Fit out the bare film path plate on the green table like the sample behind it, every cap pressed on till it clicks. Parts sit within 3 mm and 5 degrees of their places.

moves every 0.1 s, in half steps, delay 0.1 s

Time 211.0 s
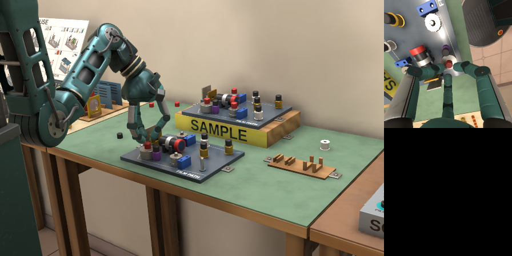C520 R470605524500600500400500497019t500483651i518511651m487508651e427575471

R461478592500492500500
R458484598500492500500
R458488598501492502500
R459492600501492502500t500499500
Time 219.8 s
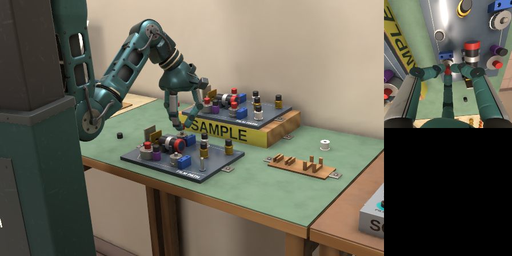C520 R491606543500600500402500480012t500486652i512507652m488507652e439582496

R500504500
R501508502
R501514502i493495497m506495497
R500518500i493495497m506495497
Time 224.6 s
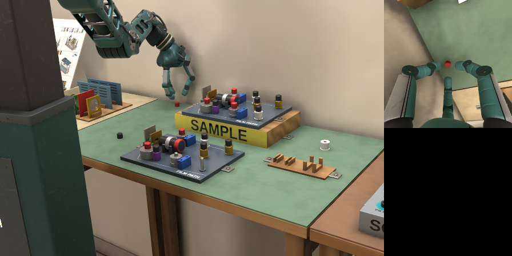C520 R485610629504600505400504497035t500474652i522513652m478513652e452553561

hold
hold
hold
R499508498t500505500i496498500m504498500
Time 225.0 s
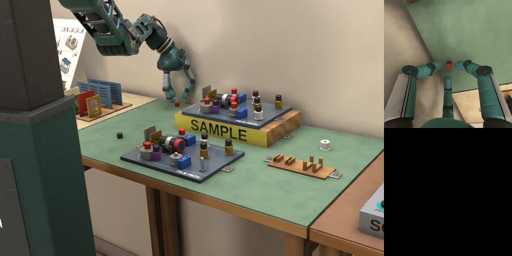C520 R485613630505600506400505497035t500474652i522513652m478513652e452552562

R501514497
R501518497i496498500m504498500
R501518497t500505500i496498500m504498500
R500514500t500504500i496498500m504498500
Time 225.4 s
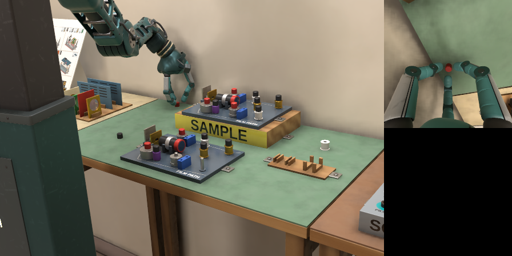C520 R485615630505600506400505497026t500479652i519511652m482510652e452552561

R500512500t500504500i496498500m504498500
Rt500505500i496498500m504497500
Ri496498500m504497500
Rt500505500i496498500m504497500
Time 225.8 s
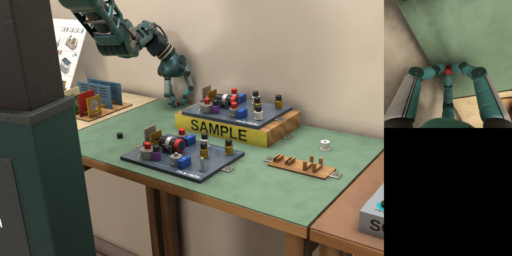C520 R485617630505600506400505497016t500485652i514508652m486508653e453552562

Rt500501500i499500500m501499500
R499498498t500503498i495497497m505497497
R500486496500502500500t500506496i491495494m509495494
R501472488500506500500t500508496i490494494m510494494
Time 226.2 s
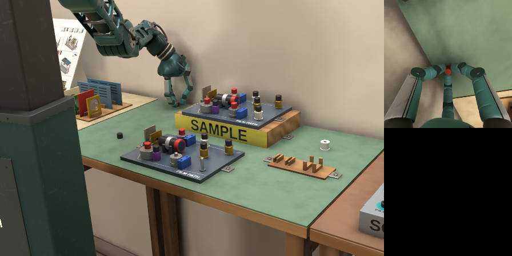C520 R485617629505600505400505498013t500486652i513508652m487507653e452552562

R503458464500510500500t500507497i492495496m509495495
R504454436498516501500t500506497m508495496
R505456413498518501500
R507462399498518501500
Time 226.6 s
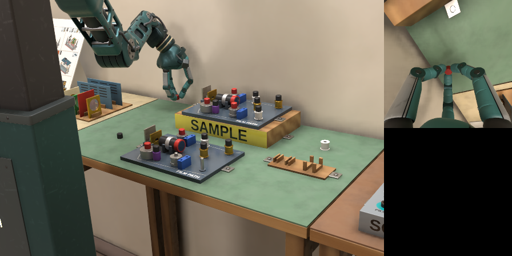C520 R486608620505600505400505506012t500487652i513507652m488507652e452558556

R506470390498518501500
R508474389498520501500
R507478387498518501500
R509482386497518499500
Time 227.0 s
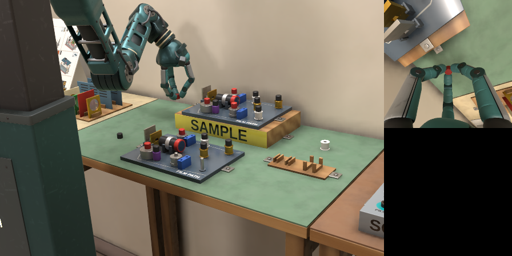C520 R487602601505600505402504518012t500487652i513507652m488507652e451569542

R512484389499516498500
R518482390502516495500
R522482390502514492500
R524484389502514492500
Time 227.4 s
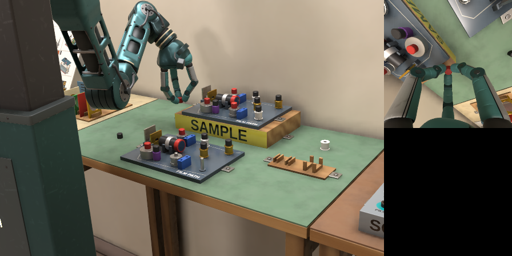C520 R491598575508600506405506531012t500487652i513507652m488507652e450576527

R522488390501514493500
R520490389500514496500
R514494388498516496500
R508498389497518499500
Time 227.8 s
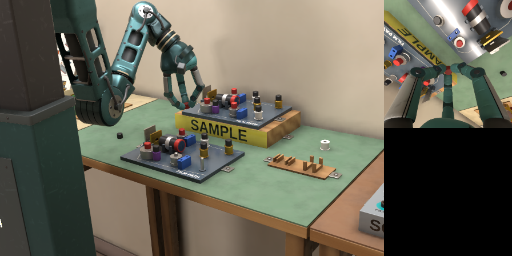C520 R495595552513599507409509540012t500487652i513507652m488507652e447581512

R501504388496522502500
R496508391497524506500
R490514401498524508500
R486520419498522508500
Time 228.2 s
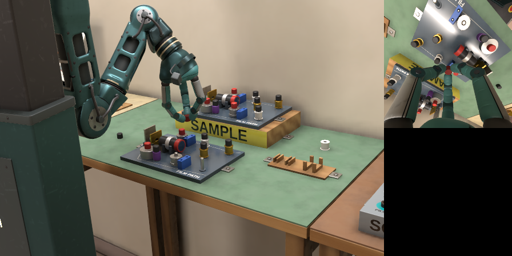C520 R495596528511599503416507554012t500487652i513507652m488507652e441582499

R488522449497516506500
R495520478497510504500
R499512494
hold
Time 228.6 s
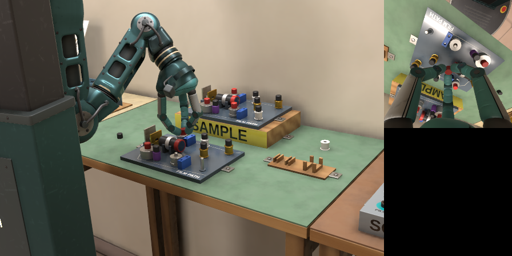C520 R493600519507600501422505562012t500487652i513507652m488507652e436582494

hold
hold
B496500500
B485500500
B472500500
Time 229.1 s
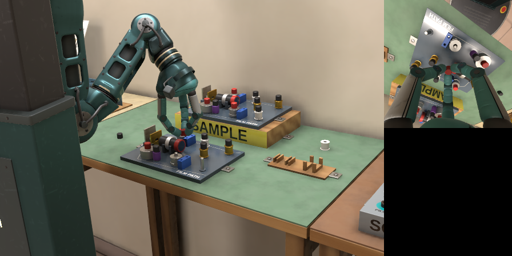C520 R493601519507600501422505562012t500487652i513507652m488507652e435582493

B469500500
B478500500
hold
hold
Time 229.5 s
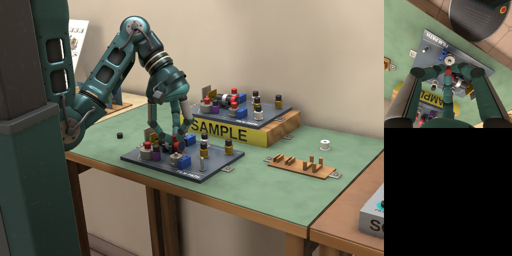C520 R488600508507600502422505562012t500487652i513507652m488507652e431582483

hold
hold
hold
hold
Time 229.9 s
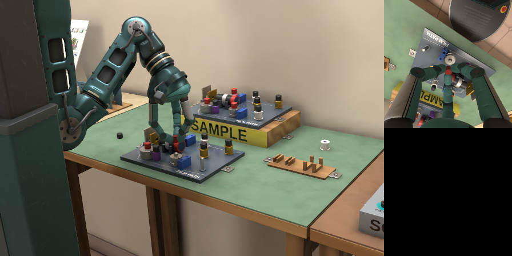C520 R489601510507600501422505562012t500487652i513507652m488507652e431582483

hold
hold
hold
hold
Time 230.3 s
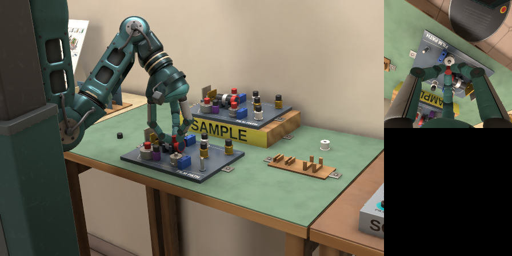C520 R488601509507600501422505562012t500487652i513507652m488507652e430582483

R498496496
hold
R500512500
R500528500
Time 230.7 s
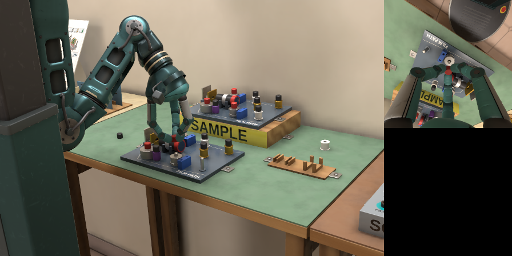C520 R488600509507600501422505562012t500487652i513507652m488507652e431582483

R499528498
R499520498
Rt500505498m508495496
hold
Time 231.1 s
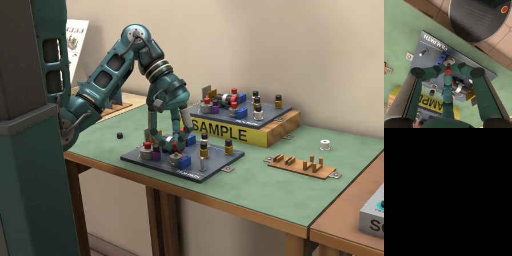C520 R488605509507600501422505562012t500487652i513507652m488507652e428582481

hold
R501504502
R501508502
R500514500
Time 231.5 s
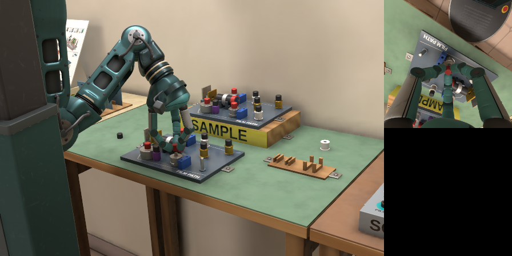C520 R488606509507600501422505562012t500486652i513507652m488507652e428582481

R500518500
hold
R500504500
hold
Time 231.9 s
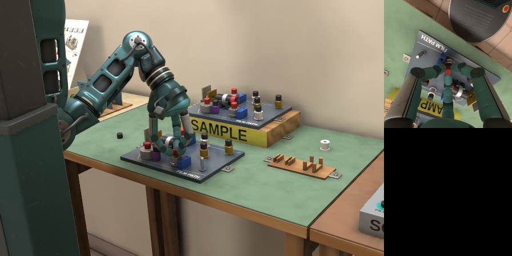C520 R488609509507600501422505562012t500486652i513507652m488507652e427582480

hold
R500502500t500512495i485490491m515490491
R502506499t500520489i475485482m525485482
R500512500t500524485i471482476m530482476
R500518500i471482476m530482475
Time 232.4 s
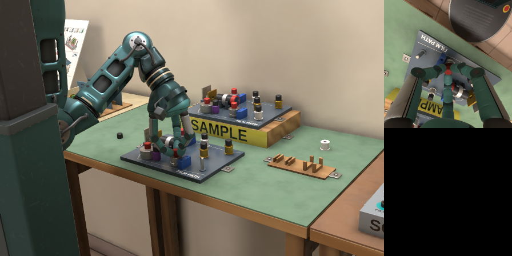C520 R488609509507600501422505562010t500488652i512507652m488507652e426582480

R500524500i471482477m530482476
R500530500
R500530500
R500528500
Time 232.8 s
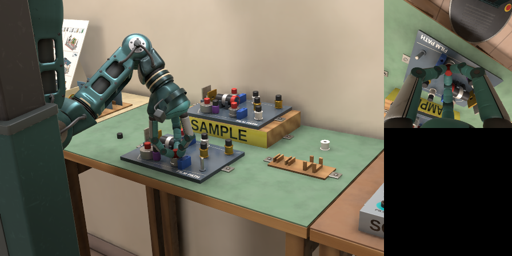C520 R488610509508600502422505562009t500489651i512507650m489507651e426581479

R500512500
R500498500
R500496500
hold
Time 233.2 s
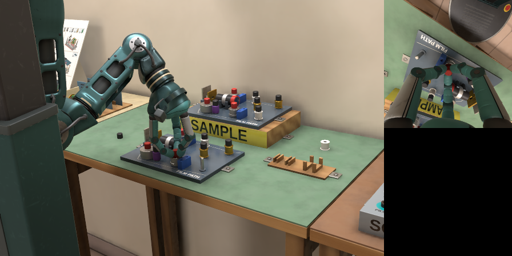C520 R488610509507600501422505562009t500488651i512507651m489507651e426582480

hold
hold
R500496500t500512494i484491490m516491490
Rt500500499i499500500m501500500
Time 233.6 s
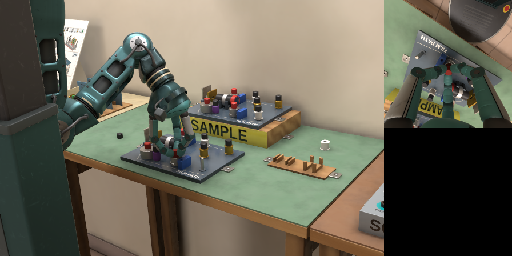C520 R488609509507600501422505562009t500488651i512507651m489507651e426582480

R500494500t500499500i501500500m499500500
R500492500t500499500i501501500m499501500
R504484500500498500500t500499499i501501499m499501499
R513476502500494500500t500498499i501501499m499501499
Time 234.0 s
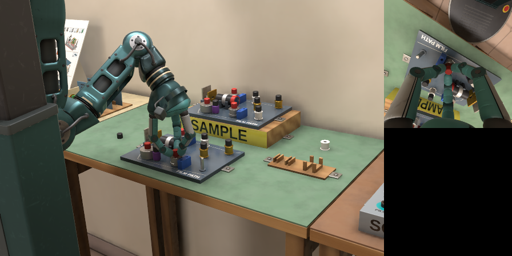C520 R488609509507600501422505562014t500486652i514508652m486508652e427582480

R538472507498488501500t500490500i508504500m492504500
R566476512499482503500t500487501i510506501m490506501
R591482517499478503500
R605488518498478501500t500494501
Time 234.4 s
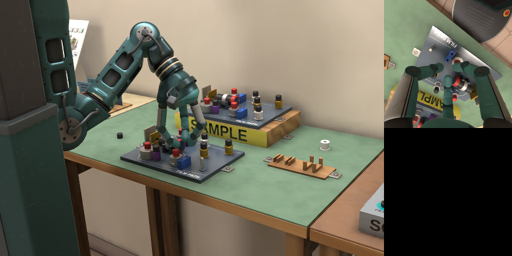C520 R496603510506600501417504556028t500478651i520511652m481511652e433582486

R611492520498478501500
R611496520498478501500m499501500
R609500521498478501500
R609502521498478501500
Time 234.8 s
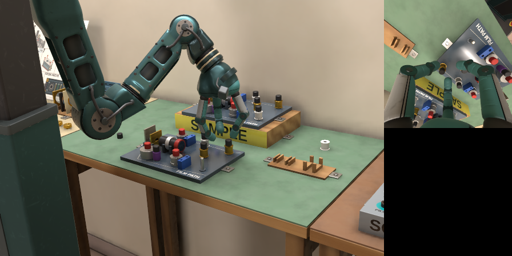C520 R518601514504600501409503541039t500472652i524514652m476514653e451580496

R611504520500480500500
R611506520500480500500
R609510521500480500500
R610512522500478500500
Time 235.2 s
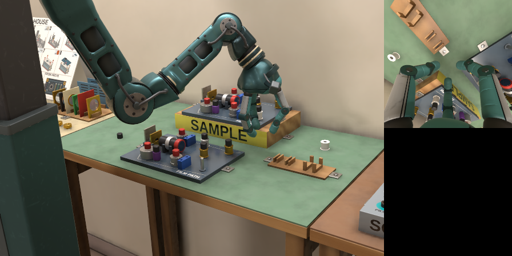C520 R541602518502600500404502527040t500472652i524514652m476514652e468574501

R609514521500478500500
R604514521500478500500
R595516519500480500500
R580520518500482500500
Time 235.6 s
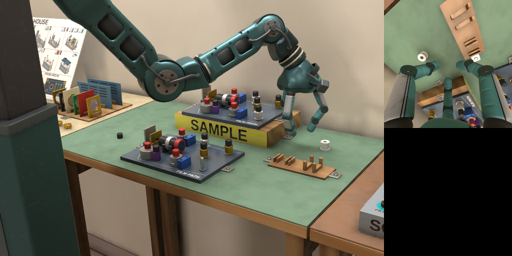C520 R564605523500600500401500512040t500472652i524514652m476514652e486564504

R561522512502484499500
R544522510502486499500
R524520507499490498500
R507516505
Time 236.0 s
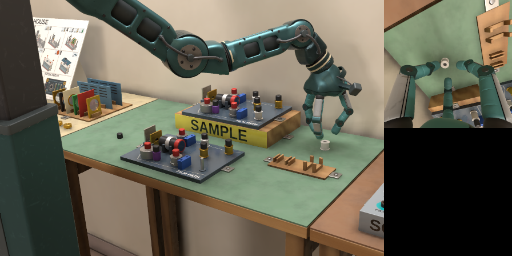C520 R577608525499600500400499501040t500472652i524514652m476514652e497552506

R498512501
R498506501502500499500
hold
hold
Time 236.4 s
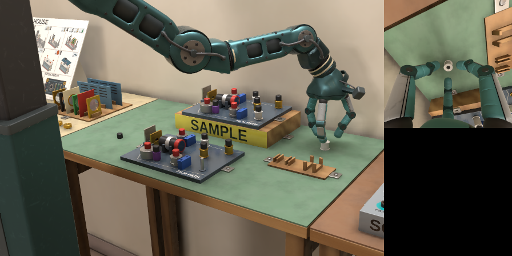C520 R579611526500600500400500498040t500472652i524514652m476514652e498551506

R498508501t500502500i498499500m502499500
R496518502t500504500i496498500m504497500
R496524502t500504500
R498526501t500504500i496498500m504497500
